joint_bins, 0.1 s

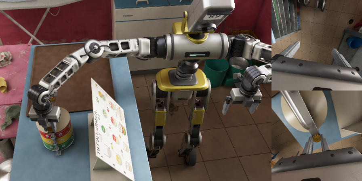R joints -50 118 18 39 -51 84 150, 393 -666 210, 1 1 -100, 12 99 1, 25. L joints 107 41 -87 113 -73 98 -107, 379 138 265, 0 0 -100, 0 100 0, 110. Torso joints 467. Base. Camera 1111 -378 1189, -68 7 -73, 7 100 3

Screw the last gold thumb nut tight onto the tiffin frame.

132 127 126 131 128 126 138 0 128 128 128 128 128 128 128 255 128 128 128 128
